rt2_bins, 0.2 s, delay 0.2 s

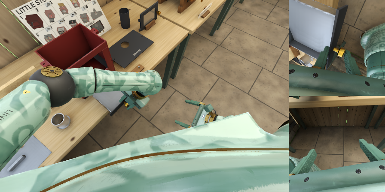R 284 -260 9, 65 57 -51, 71 -69 13, 110. L 373 7 67, 10 52 -85, -75 -52 -41, 39. Base. Head -14 64. Camera 107 -15 655, 43 -11 -90, -25 -97 0

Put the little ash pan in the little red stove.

0 128 128 128 128 128 128 0 133 132 121 128 128 128 176 128 128 128 128 128
